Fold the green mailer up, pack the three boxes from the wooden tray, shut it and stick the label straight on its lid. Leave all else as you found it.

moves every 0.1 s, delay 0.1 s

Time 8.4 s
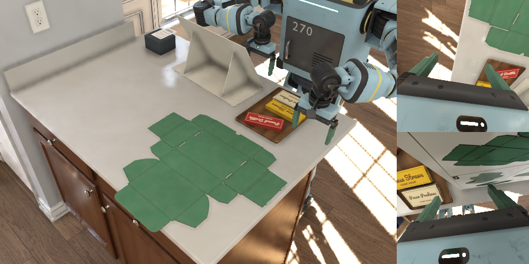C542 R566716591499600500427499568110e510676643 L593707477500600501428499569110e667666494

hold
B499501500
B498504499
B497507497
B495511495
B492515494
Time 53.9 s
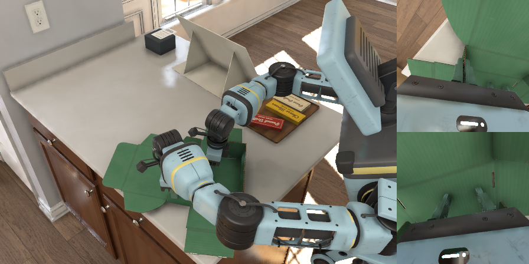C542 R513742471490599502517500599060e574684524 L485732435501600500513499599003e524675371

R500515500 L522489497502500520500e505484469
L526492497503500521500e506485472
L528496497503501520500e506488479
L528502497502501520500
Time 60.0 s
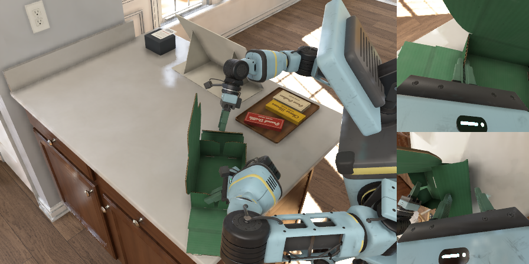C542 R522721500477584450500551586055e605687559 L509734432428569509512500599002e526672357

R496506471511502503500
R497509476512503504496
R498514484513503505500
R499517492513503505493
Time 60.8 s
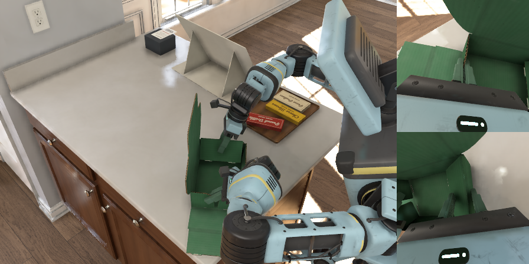C542 R521729486460591489506515599033e593681550 L509734432428569509512500599002e526672357

R502517506509504504490
R502518507505502501490
R501514506502501499490
R500510504500500498490
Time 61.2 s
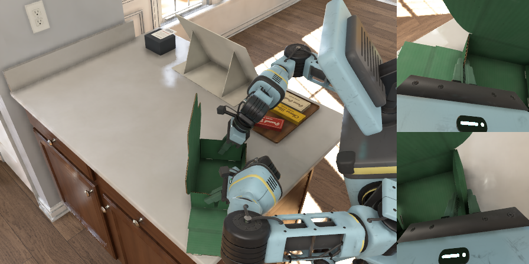C542 R521734487452588505511501599020e591680548 L509734431428569509513500599002e526672357

R500509503500500498491
R500508502500500498492
R500508501500500498493
R500507500500500498494
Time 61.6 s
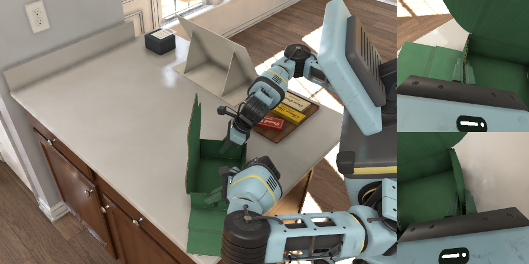C542 R521734488452588505512500599012e592681549 L509734431428569509513500599002e526672357

R500507500500500498494
R500507500500500498495
R500507500500500499507
R500511499
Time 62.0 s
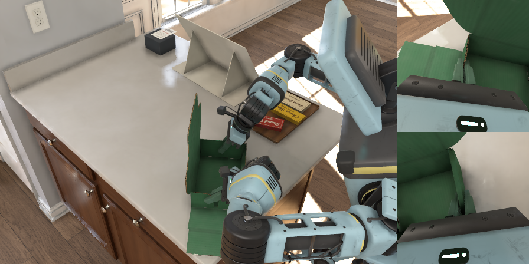C542 R521734488452588505512500599010e592681549 L509734432428569509513500599002e526672357

R500516500500500498507
R500520500
R500520500499500498507
R500519500
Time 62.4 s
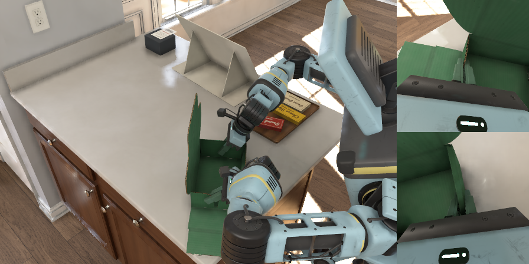C542 R521737488452588506512499599012e591682548 L509734432428569509513500599002e526672357

R500517500
R500516500
hold
hold
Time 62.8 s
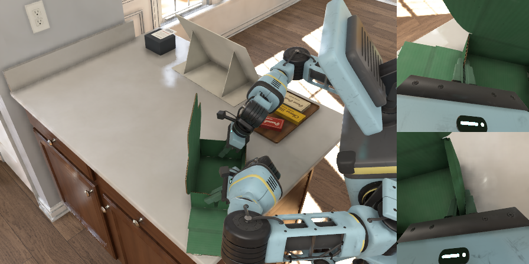C542 R522739488453588506512500599012e591683548 L509734432428569509513500599002e526672357

hold
hold
hold
R499515500499499500510
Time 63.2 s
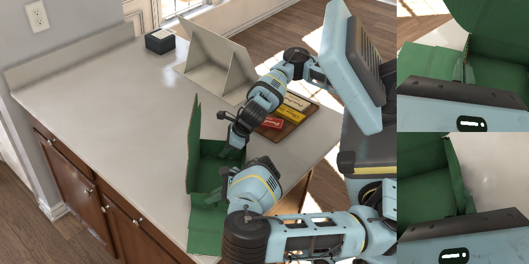C542 R522739488454589506512500599012e591683548 L509734432428569509513500599002e526672357

hold
R499516500
R498515501501500501500
R498515503505500502500e496502496
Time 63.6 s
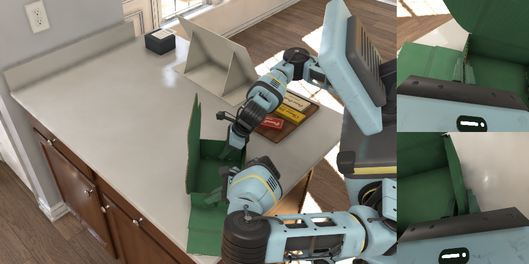C542 R522740488455589504511501599022e591684548 L509734431428569509513500599002e526672357

R498515504508500502500
R498515503509501501500
R498515502508501501500
R498515501506501502500
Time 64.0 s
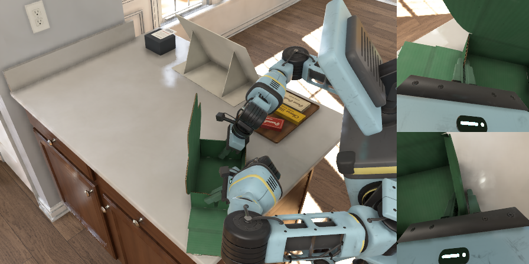C542 R522740489456589511511493599022e589682546 L509734432428569509513500599002e526672357

R498514500503501502492
R498509497496501503500
R497505496490501503483
R497504498493502503500
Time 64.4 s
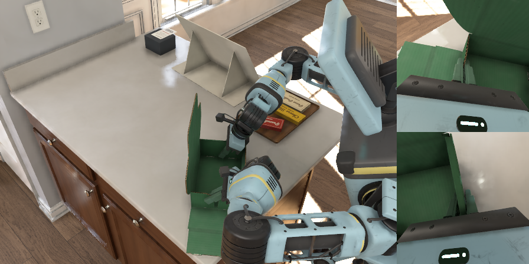C542 R522740489456589510510494599015e589682547 L509734432428569509513500599002e526672357

R497504499
hold
hold
R497502499 L501508501500501499523
R497501499 L502505501500501499536
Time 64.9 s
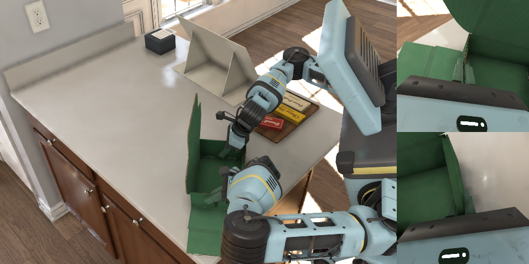C542 R522740488456590505512500599009e591683548 L509734432428569509513500599002e526672357

L510487497
L519466489500500499531
L516465473499501497500e512477469
R500502501 L506475458498502493500e519482448
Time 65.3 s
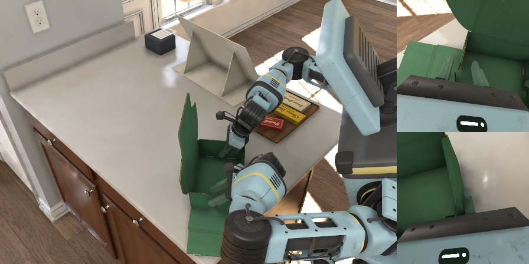C542 R522739488455589505512500599009e591683548 L513728430429570510513500599049e527669354

R506502503500503501500e502503502 L495485450496503485500e528491434
R513502506500505500500e506500507 L489494450493504476500
R516502508500506501500e508499508 L479502457493505472500
R517502508499507500500e508501507 L474517464493506471500
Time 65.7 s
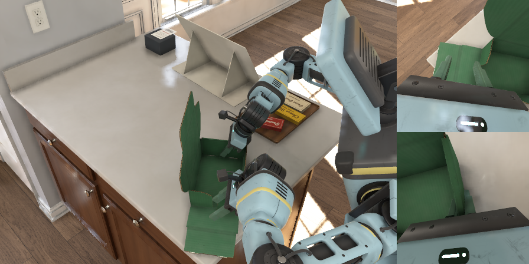C542 R524739489454588508516500599009e592683549 L513720410446584507518503598052e538664329

R516502508499507500500e508501507 L475530467493506471500
R515502508500507500500 L482540469493506472500
R516502508500507500500 L488546472494505478500
R516502507500506501500 L491545478496504486500
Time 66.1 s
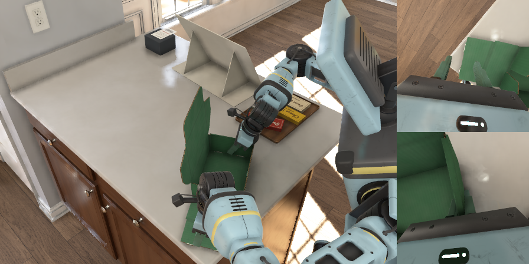C542 R531739492455589512526500596009e595682552 L503731395487599501528502596052e540669324

R510503504 L496532488498502494500
R504505502500501500500 L499518496
L500508500
hold
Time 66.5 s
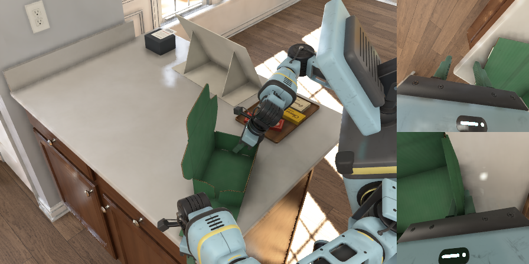C542 R535739494456589514532500595009e597683554 L500745389500600498532502595051e539675325

hold
L501504504
L502503508
L503503512
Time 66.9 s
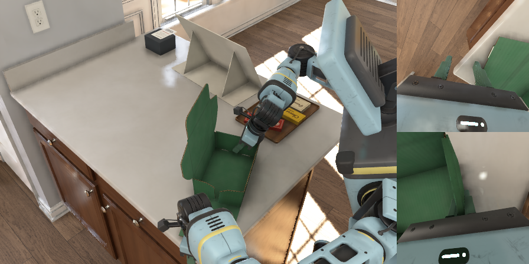C542 R535740494456589515532500595009e597683554 L500745389500600499532501595050e539675325

L504503514500500500500
L503501511501500500500
L502497507502500500500
L501492504e501495499
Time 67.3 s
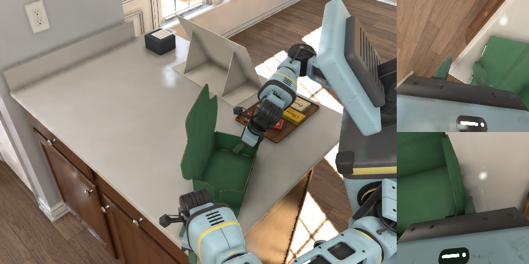C542 R535740494457589514532500595009e597683554 L501745393500600499532501595050e537675327

L502487505501500501500e501492500
L503483507501500502500e501493500
L503481509502500503500e501491501
L504483511503500502500e501494500
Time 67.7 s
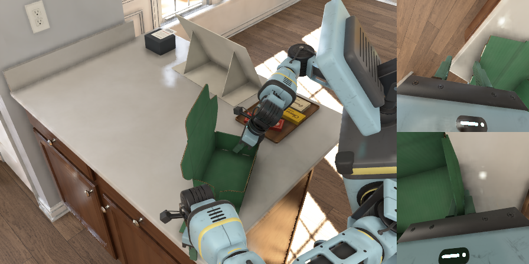C542 R536740494457589515532500595009e597683554 L502740394499600500531500595050e538672326

L504485514506501500500
L505490517513501498500
L506493520520501496500
L508498523522502495500
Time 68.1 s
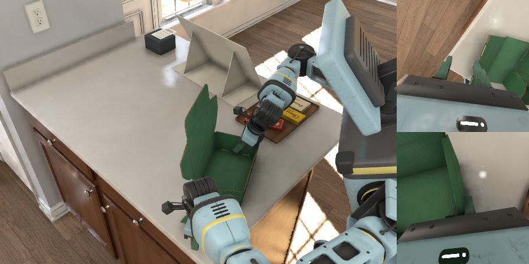C542 R536740495458589515533500595009e597683554 L503733398498600510532491594049e539671324

L508502525522502496500
L507505523522502497500
L506507519522502497504
L505500518518502499500
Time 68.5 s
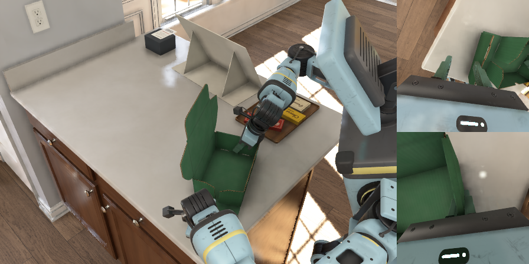C542 R536740494457589515532500595009e597683554 L506733408505591541533459585051e543677319

L505490519512502501500e501501499
L507481526506501503500e496491505
L509477532501500504500
L511480537498499505500
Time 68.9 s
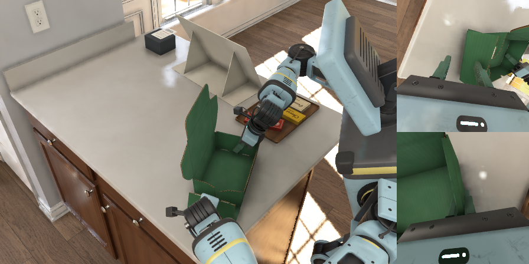C542 R536740494457589515532500595009e597683554 L509730416506581558535444575055e544678318

L512487538495498505500
L511494537493498505500
L510500534491498506495
L509506529491497507500e484483536
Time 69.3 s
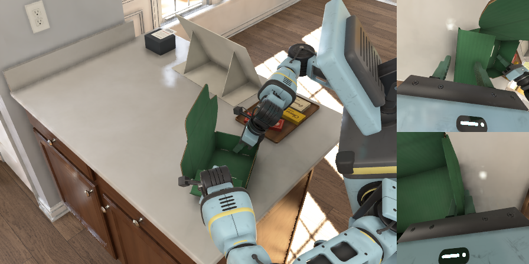C542 R536740494457589515532500595009e597683554 L514723432498585552537452579055e536672329

L507510523491497509497e487485535
L505513515491497510500e490489531
L503516508490496510494e492491528
Re501500500 L501516502489495512500e494491526
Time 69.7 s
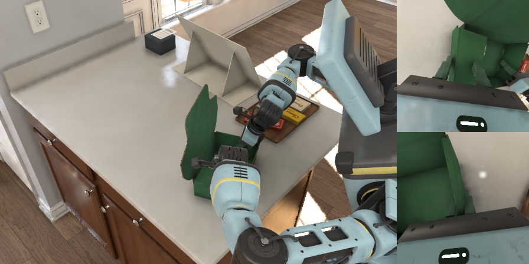C542 R536740494458589514532500595009e597683554 L517727442485590540539469587048e530666344

L500517499489495513488e494492527
L500517497490495513500
L501519495491495511490
L499514493493495508469
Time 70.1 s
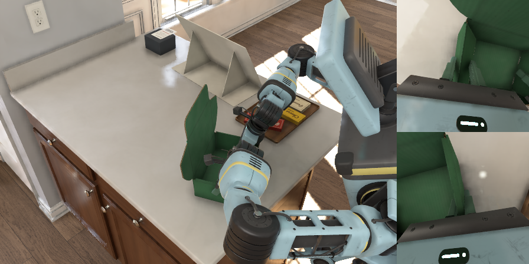C542 R536740494458590514532500595009e597683554 L518734442465591523536490593031e528663356

L498514492496497504500
L499512495
hold
hold
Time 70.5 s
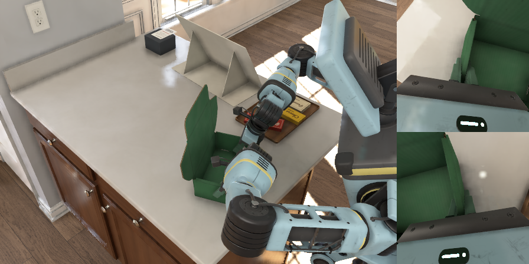C542 R536740494458590514532500595009e597683554 L517736439455588516532500595009e527663359

hold
hold
R497504500501500503507 L500515499499500498507
R497505501 L500520499
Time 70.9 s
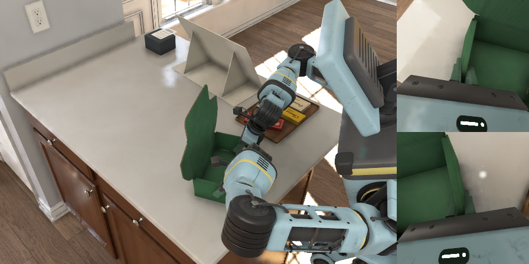C542 R536740494458590514532500595009e597683554 L517736439455588516532500595008e527663359

R497507501 L500522499500500498507
R497510501 L499519500
R497512501 L499517499
R497514501 L499517500
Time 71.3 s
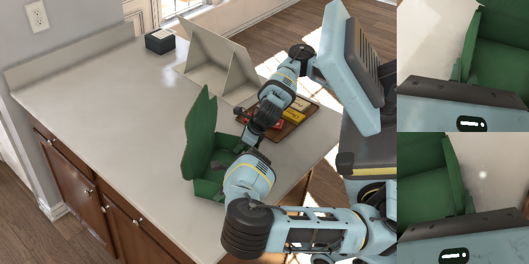C542 R536740494458589515532500595009e597683554 L517740439455588515532500595009e526665360

L499516500
hold
hold
hold
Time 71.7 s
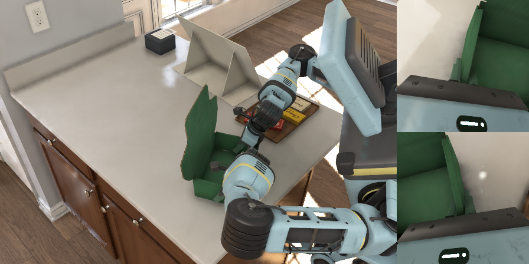C542 R536740494457589515532500595010e596683554 L518742439457589515532500595010e526666360

hold
hold
hold
hold
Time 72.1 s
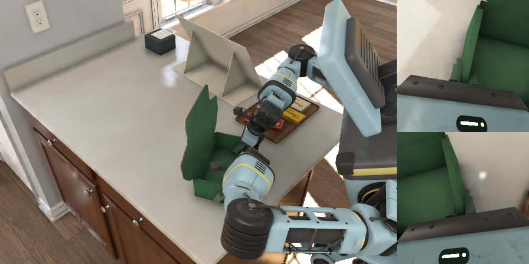C542 R536740494457589515532500595010e596684554 L518742439457589515532500595010e526666360

hold
hold
hold
hold
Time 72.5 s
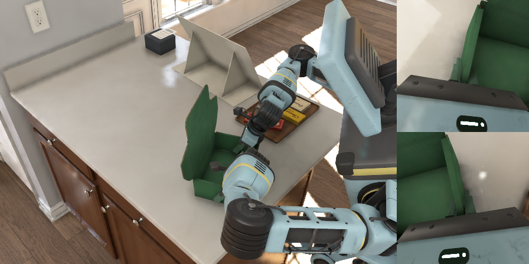C542 R536740494457589515533500595010e596684554 L518742439457589514532500595010e526666360

hold
hold
R498514500500500502510 L498514500500500502510
R499515500500500502513 L498515500500500502512
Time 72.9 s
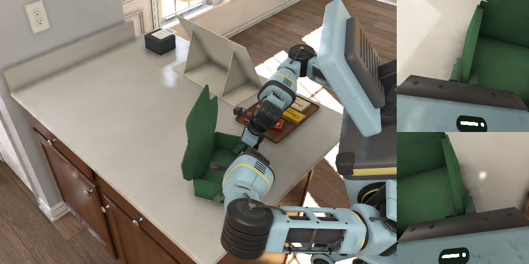C542 R536740494457589515532500595010e596684554 L518742439457589514532500595010e526666360

L498515500
R499515501 L498515499
R499516502505500501500 L497516498497500504500
R499516503509500500500 L497516497493500505500e498502517
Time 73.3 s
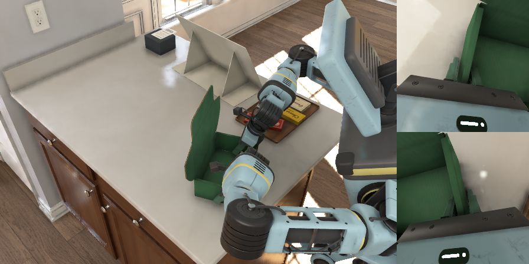C542 R536740494458590513532501595023e597684554 L518742439458590515532499595022e526666360

R499516503510500500500 L497516497492500506500e498500519
R498515502509500501500 L497516499493500506500
R498515501507500501500
L498516501
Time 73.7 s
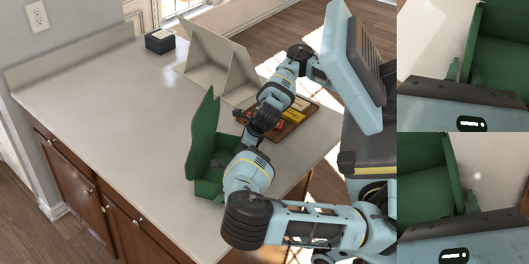C542 R536740495460589521532492595023e594682551 L517742438456589507533509594022e526664364

hold
hold
R498507499 L498507501
R498497499503501503504 L500497501499499504504
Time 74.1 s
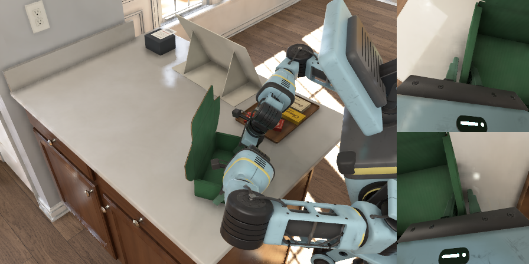C542 R536740495461590522531490595023e594682551 L518742438456590507533509594022e526664364

R503477494497501505500e504488503 L505477500505499502500
R509456491492502507522e512480509 L511457496511498500526
R516449497493501505500e517477511 L513450490509499500500
R519459507498500502531e519478512 L509457485503500501531
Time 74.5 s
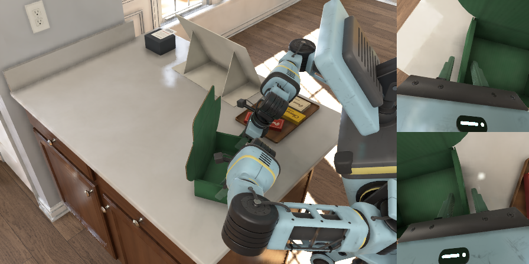C542 R539728493456589515532499595047e597677553 L521729437456589515532500595046e528660358

R520475524 L496466477502503503500
R522490537500501499532 L485475468503507506500
R524500542498504495500 L479481464505510509500
R524504544496506491500 L477484463507511511500e529518436
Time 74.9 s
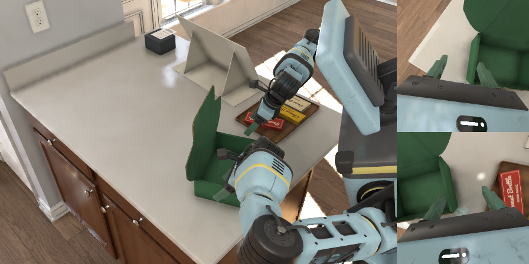C542 R549718505456589515533501594093e610672562 L518715426451584522539498592070e535655341

R523505544495507489500 L475486463507512511500e535523438
R523505545495507489500 L473487464507512511500e538529445
R523505545495508489500 L469491468507512511500e537530454
R524505545495508488500 L465494471507512512500
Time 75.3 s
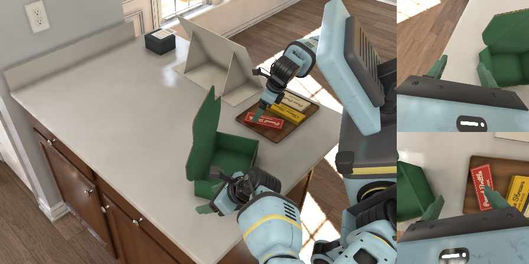C542 R559719524472595511543502590094e629674570 L506708410444572541556496583070e549665314

R523505544495507488500 L462497473507512512500
R523505544495507489500 L461499475507512511500
R523505544495508489500 L460498475506511510500
R523506543495508489500 L464498477505508508500
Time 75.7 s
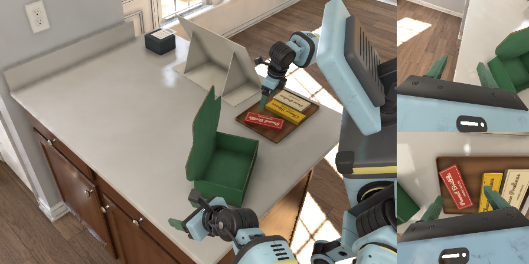C542 R570721543489599504553502585094e644677573 L490706399442556559570498571070e562676301

R520514538496506492500 L477499485503504505500
R516520530498503495500
R510515518
hold
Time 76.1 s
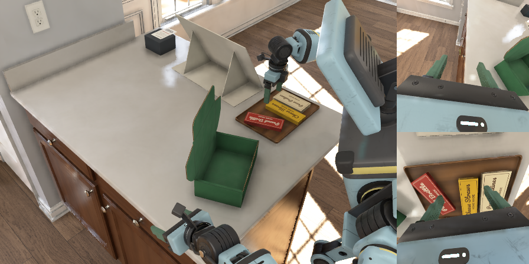C542 R577727558500600499559501581094e653679573 L481705394442550564574499567070e564678300

R500501500
hold
hold
hold
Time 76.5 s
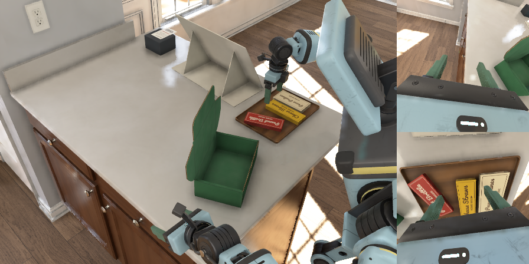C542 R578727559500600500559501581094e654680573 L481705394442550564574499567070e564678300

hold
L501500500
hold
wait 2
B499500495
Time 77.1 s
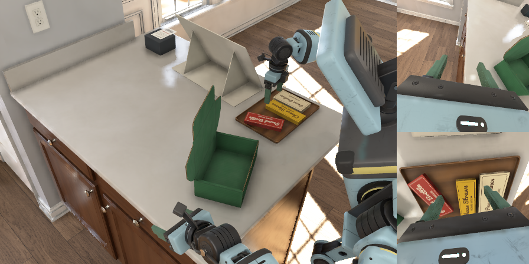C542 R578727559500600500559500581094e654680573 L482705394442550564574500567070e564678300

B499500481
B498499464
B497499453
B497499456
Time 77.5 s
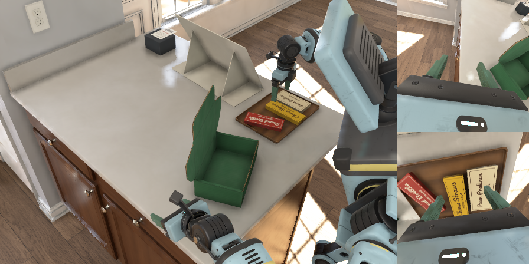C542 R588727563500600500565500576094e662680572 L480705406447550569579499561070e558678304

B499500470
B500500488
hold
hold
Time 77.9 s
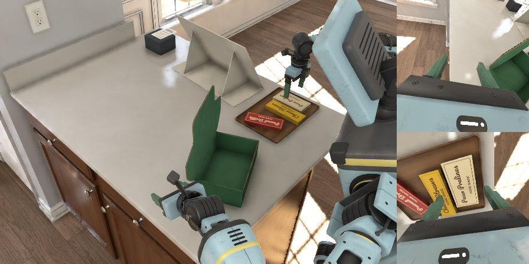C542 R600727567499600500570501571094e677680569 L480705418453550572583500555070e547678313

hold
hold
hold
R501509500500500500484
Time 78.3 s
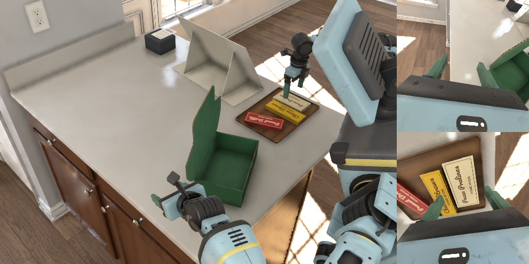C542 R599727567500600500570500571094e677680570 L480705418452550572583500555070e548678313

R502519501
R502523501500499499500
R501520501
R501514500
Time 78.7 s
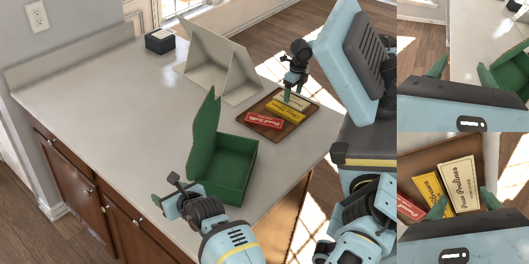C542 R600735567500600500570500572078e677681570 L480705418452550572583500555070e548678313

R501508500
R500507500
R500509500
R500506500
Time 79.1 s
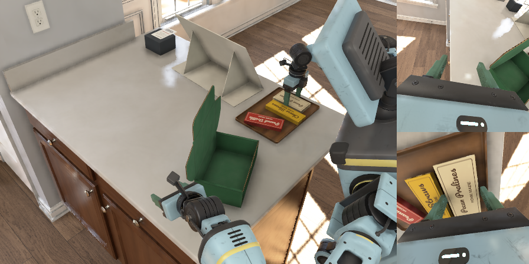C542 R600739567501600500570500572078e677682570 L480705418452550572583500555070e548678313

R500502500
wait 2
R500503500
R500505500500500500489
R500504500
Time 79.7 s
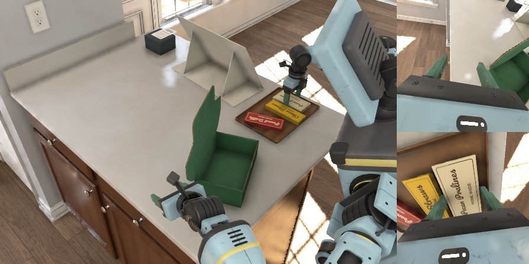C542 R600741567500600500570500572078e677683570 L480705418452550572583500555070e548678313

R499502499
hold
R499498500
R499479500500500500490
R499456499
